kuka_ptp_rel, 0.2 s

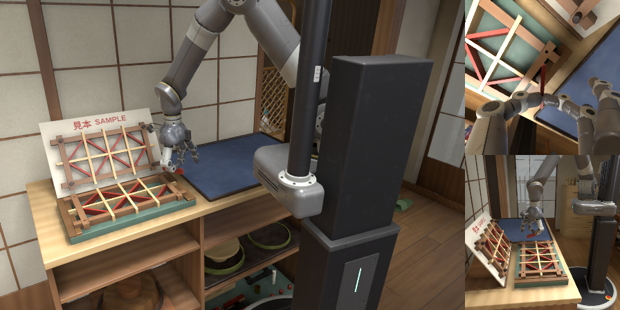R joints -59 33 -17 113 1 42 69, 416 342 897, 2 -3 -100, 71 -70 4, 0, tips 0 -13 158, 30 95 176, 0 10 160, -30 95 176. Torso joints 777. Base. Camera -650 575 1432, 84 -36 -41, -38 -93 3

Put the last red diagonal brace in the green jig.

PTP_REL {A1 -0.26, A2 3.28, A3 2.65, A4 -5.64, A5 -1.66, A6 2.13, A7 -3.92}
